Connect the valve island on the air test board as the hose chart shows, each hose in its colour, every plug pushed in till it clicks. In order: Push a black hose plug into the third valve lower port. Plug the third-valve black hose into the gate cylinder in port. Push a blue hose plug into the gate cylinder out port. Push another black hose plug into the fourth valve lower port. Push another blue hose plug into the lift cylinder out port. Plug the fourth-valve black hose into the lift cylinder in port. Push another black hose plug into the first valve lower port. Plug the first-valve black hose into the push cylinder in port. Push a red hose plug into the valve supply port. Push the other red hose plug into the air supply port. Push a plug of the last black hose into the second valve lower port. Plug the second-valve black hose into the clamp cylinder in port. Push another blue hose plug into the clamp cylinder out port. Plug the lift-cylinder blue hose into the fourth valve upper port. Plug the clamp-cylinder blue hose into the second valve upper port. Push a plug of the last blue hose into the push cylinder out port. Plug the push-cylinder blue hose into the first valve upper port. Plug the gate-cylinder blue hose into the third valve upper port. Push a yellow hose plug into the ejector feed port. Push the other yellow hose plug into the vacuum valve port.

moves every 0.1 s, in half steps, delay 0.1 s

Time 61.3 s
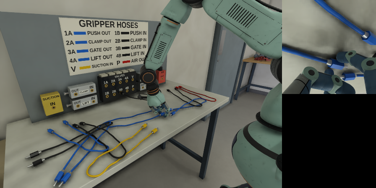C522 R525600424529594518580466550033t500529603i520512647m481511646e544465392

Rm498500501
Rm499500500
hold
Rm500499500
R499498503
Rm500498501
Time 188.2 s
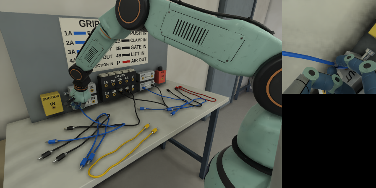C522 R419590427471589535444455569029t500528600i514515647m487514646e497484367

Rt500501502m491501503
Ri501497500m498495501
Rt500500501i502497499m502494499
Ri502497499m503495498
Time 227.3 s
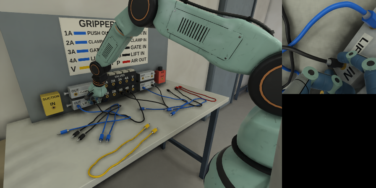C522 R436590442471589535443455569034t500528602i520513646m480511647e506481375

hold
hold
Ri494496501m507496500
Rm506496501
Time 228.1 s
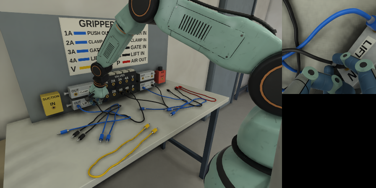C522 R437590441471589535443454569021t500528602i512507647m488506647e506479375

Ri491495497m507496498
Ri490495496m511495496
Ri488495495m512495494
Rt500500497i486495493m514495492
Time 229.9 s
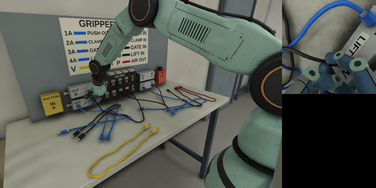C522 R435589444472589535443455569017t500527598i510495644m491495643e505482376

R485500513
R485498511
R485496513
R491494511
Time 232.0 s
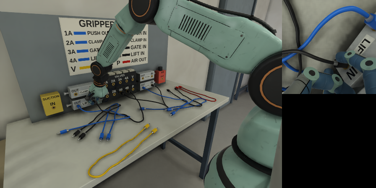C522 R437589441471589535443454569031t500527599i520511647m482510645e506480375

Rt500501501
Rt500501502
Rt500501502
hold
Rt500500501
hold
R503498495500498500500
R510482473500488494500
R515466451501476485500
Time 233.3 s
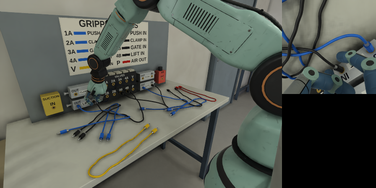C522 R439583428476593527417466544034t500528602i520511647m480512647e508471369

R491492448490418476500
R488496451487418481500
R487500454485416486500
R487500454482416491500
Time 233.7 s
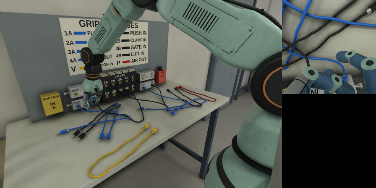C522 R438581417484598509402485487033t500528602i520511647m480512647e506471368

R486500452480416498500
R484500452480416504500
R485502448478416511500
R484502444477420514500
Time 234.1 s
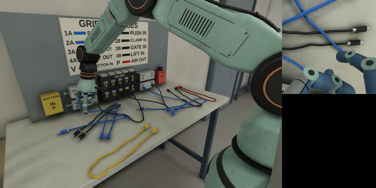C522 R435581405487598487429482432033t500528602i520511647m480512647e504477369

R482504439483440512500
R482506439489462510500
R489504459494482506500
hold
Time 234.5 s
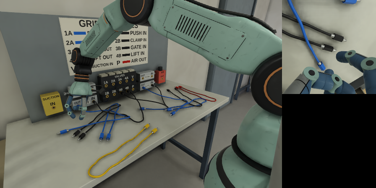C522 R431582392489594469468467411033t500528602i520511647m480512647e500481368

hold
hold
R481500500501508497500
R462500500503520497500
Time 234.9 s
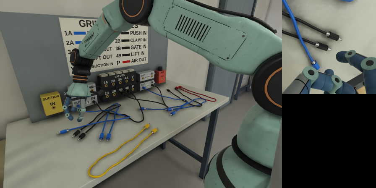C522 R430582390489594468470466411033t500528602i520511647m480512647e500481368

R466502499506542494500
R476502497510560491500
R482498497510568492500
R482500497509566495500
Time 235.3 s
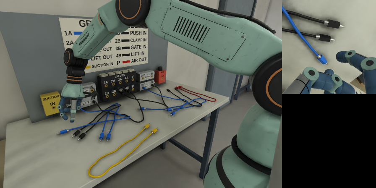C522 R423582390485596476443472422033t500528602i520511647m480512647e498481365

R470500499506550498500
R462500500503530501500
R473500500501514502500
R492500501500504500500
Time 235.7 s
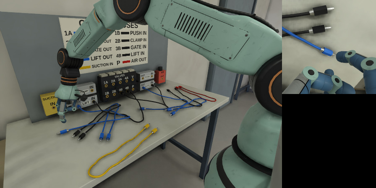C522 R417582390480597487418476448033t500528602i520511647m480512647e497480362

hold
hold
R496528506
R494556513502500499500
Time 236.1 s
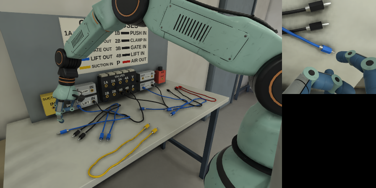C522 R416582391480597487417476450033t500528602i520511647m480512647e496481362

R496566512
R496560508502500499500
R497550505
R499534503
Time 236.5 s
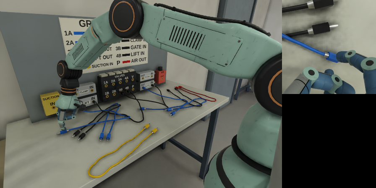C522 R415595393481597488417477449033t500528602i520511647m480512647e493491364

R500518500
hold
Ri500501500
Rm500499500
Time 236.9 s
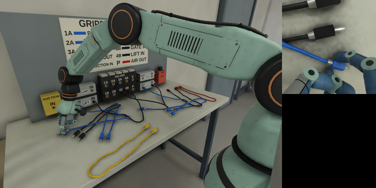C522 R415599393480597488417477449033t500528602i520511647m480512647e492494364

hold
hold
R502500499
Rm501499500
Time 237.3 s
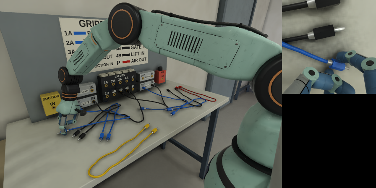C522 R414599393480597488417477449033t500528602i520512647m480511647e492494364

hold
hold
Ri494496501m500501500
Ri487492493
Ri496497498m509495499
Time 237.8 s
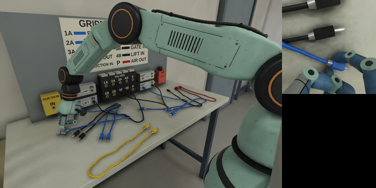C522 R415599393480597488417477449031t500528602i518511647m481511647e492494364

Ri495497500m513492493
Ri488493492m503498500
Ri486494492m512493494
Rm514494492
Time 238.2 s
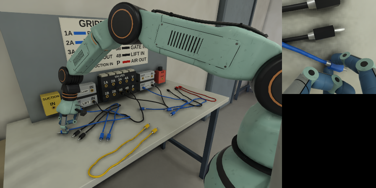C522 R415599393480597488417477449022t500528602i510504643m484507646e492494364

Ri492499496m516494492
Ri492501496m515496492
Rt500500498m514497493
hold
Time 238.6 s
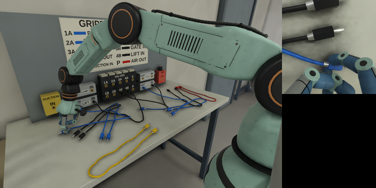C522 R415599393480597488417477449020t500528602i511502642m486505645e492494364

Ri490501496m512497494
R500496500
R502480499
R505464496500496500500
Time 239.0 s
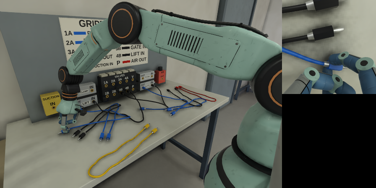C522 R415599393480597488417477449021t500528600i511502642m486505644e492493364

R518458486496476506500
R534460476492456509500
R551474464492444507500
R567490453493438504500
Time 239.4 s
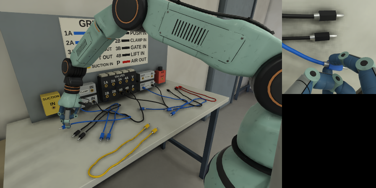C522 R420590389480596481431472433020t500528601i511502642m486505644e496485364

R576500448494440502500
R577506447497444499500
R572516456505452496500
R558524466511462496500
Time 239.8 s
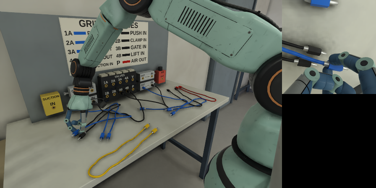C522 R436591377489595472467470411020t500528600i511502642m486505644e500475363

R536534480510478497500
R515538493
R504528499501500497500
hold
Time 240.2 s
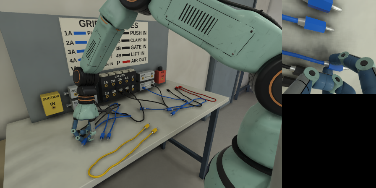C522 R443598374494597476479475405020t500528601i511502642m486505644e500474361

R500500500
hold
hold
hold
hold
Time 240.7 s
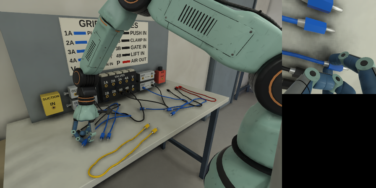C522 R443598374495597476478476405021t500528600i511502642m486505644e499474361

hold
hold
hold
hold
hold
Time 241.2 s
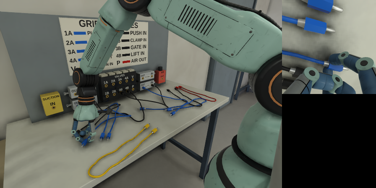C522 R443598374495597476478476405020t500528601i512502642m486505644e499474361

hold
hold
hold
hold
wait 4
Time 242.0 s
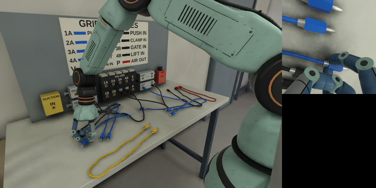C522 R443598374495597476478476405021t500528600i512502642m486506644e499474361

hold
hold
hold
hold
hold
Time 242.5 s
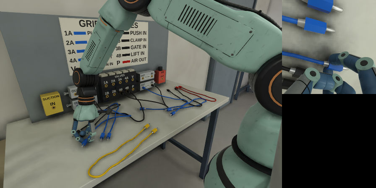C522 R443598374495597476478476405021t500528600i512502642m486506644e499474361

hold
hold
hold
hold
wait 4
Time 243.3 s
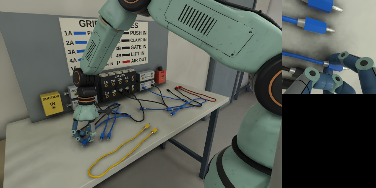C522 R443598374495597476478476405021t500528601i512502642m486506644e499474361

hold
hold
hold
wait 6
Rt500499499i506504499m494503499
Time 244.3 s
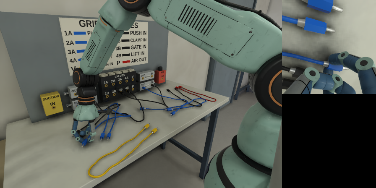C522 R443598374495597476478476405021t500528601i511501642m486506645e499474361

Rt500499498
Rm494503499
Ri506503499m492504500
Rt500500501i507506503m497503502
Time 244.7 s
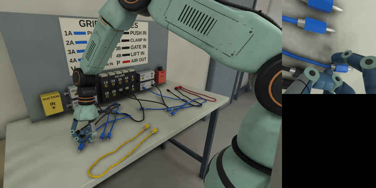C522 R443598374495597476478476405027t500527599i516505641m481509643e500474361

Ri503505504m500501502
Rt500501502i499503503m502500502
Ri498502503
Rt500501502i499501502m502500501
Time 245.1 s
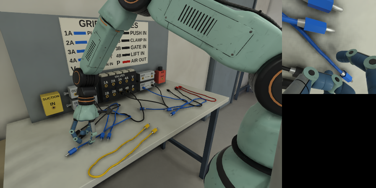C522 R443598374495597476478476405034t500528600i521510644m479511646e500474361

Rt500500502i500501502
hold
hold
R500478500
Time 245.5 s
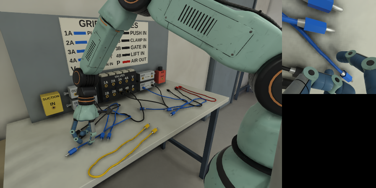C522 R443598374495597476478476405033t500528602i520511646m480512646e500474361

R500454500
R500438500
R500434500
R500440500
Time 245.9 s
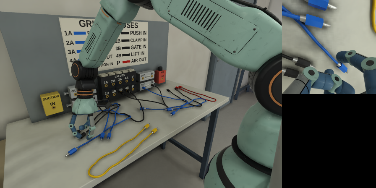C522 R443590374494597476478476405033t500528603i520511647m480511646e502469359

R500452500
R500474500
hold
hold
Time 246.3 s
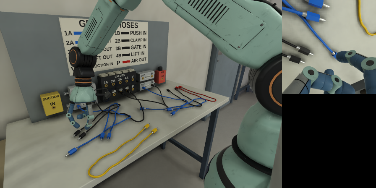C522 R443579373494597476478476405033t500528603i520511647m480511646e506463357

hold
R521500525500504500500
R542500551498512501500
R559502571494528502500
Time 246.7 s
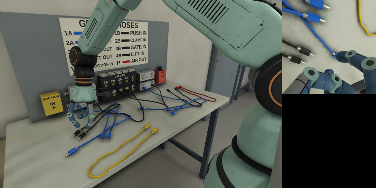C522 R445580375494597477477476406033t500528603i520511647m480511646e507463358

R571504582492544501500
R575504587490554503500
R575504589491558505500
R577504588491560505500
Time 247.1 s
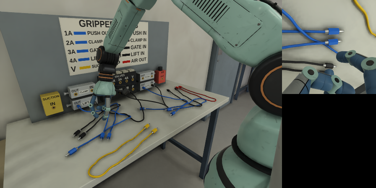C522 R459580393485595474450470418033t500528603i520511647m480511646e516460368

R577506588492562507500
R577506588494564506500
R577504588496562506500
R575504587496558508500
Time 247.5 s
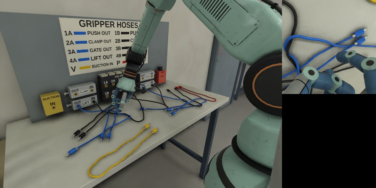C522 R476581412469593479421462452033t500528603i520511647m480511646e528459377

R575506587498556507500
R572504584499552504500
R568504579501544504500
R558502567503530503500
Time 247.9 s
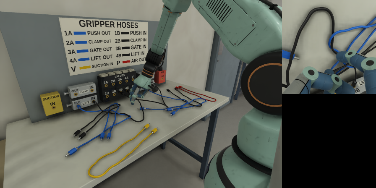C522 R493582431458590493410457490033t500528603i520511647m480511646e539459383

R545502555503516501500
R527500531
R508500510502502499500
hold
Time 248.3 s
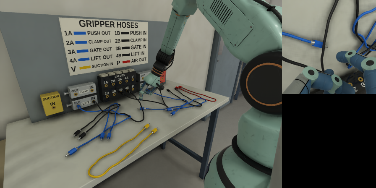C522 R503582443456590501410456503033t500528603i520511647m480511646e545461387

R499500498
R504502499
R526504502501500502500
R548510505500498506500
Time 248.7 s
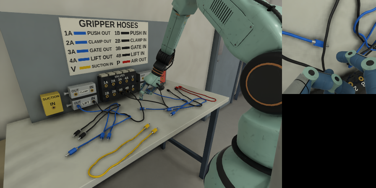C522 R504582443456590502410456503033t500528603i520511647m480511646e545460387

R546534504500498506500
R528556503500498506500
R513562500500498506500
R502558499
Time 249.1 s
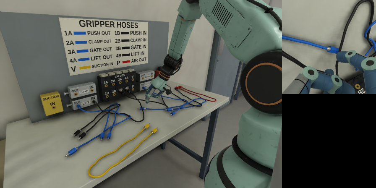C522 R512589444452588501412452502033t500528603i520511647m480511646e549465392

R500546500501500502500
R498532501
R492516501
R485506499
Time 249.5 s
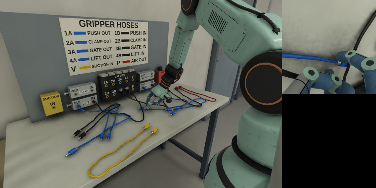C522 R512599444450587501413450501033t500528603i520511647m481512646e549472397

R479498501
R479498501m499500500
R479498501
R481498500
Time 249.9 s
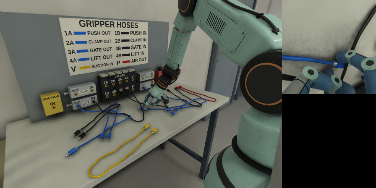C522 R508600444450587501413450501033t500528603i520511647m481511646e547473397

R487500500
R496500499
hold
hold
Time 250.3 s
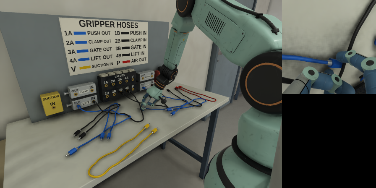C522 R506600444450587501413450501033t500528603i520511647m480511646e545473396

Ri494497501m507496501
Ri487493494m513493494
Ri487493494m513492494
Ri487493493m513492493
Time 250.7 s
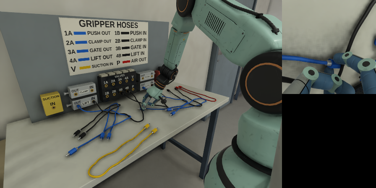C522 R506600444450587501413450501023t500528603i513507645m487507645e545473396

Ri487494492m513494492
Ri486495492m514496492
Ri487497493
Rt500500497m513498493
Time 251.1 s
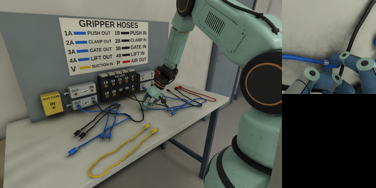C522 R506600444450587501413450501020t500528603i512504643m488503643e545473396

hold
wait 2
Ri505503499m495503499
Rt500500501i506504499m494504499
Ri506504499m494504499
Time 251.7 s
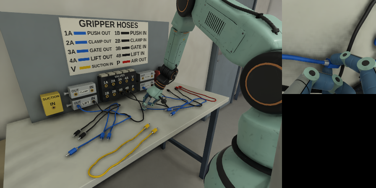C522 R506600444450587501413450502022t500528600i514505643m486504642e545473396

Rt500500502i507505500m493505500
Rt500500502i502503503m497503503
Rt500500501i498501502m502501502
Rt500500498i495499502m505499502
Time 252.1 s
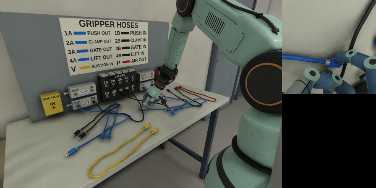C522 R506600444450587501413450502032t500528602i520510644m480509643e545473396

Rt500499497i497500502m503500502
Rm501500502
hold
Rm500500501
Rt500501501
hold
R500502500t500501502
R500504500t500500502
